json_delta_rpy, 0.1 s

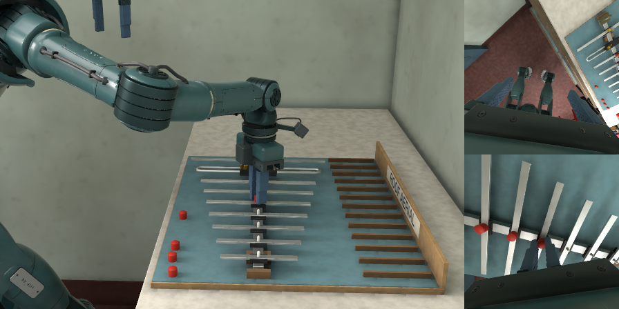R 404 -465 55, 0 0 -100, -22 -97 0, 15. L 352 -10 337, 0 0 -100, 0 -100 0, 110. Base. Camera -375 -1314 564, 60 72 -34, 77 -64 0

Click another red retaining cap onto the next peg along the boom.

{"right": {"grip": 0.27}}
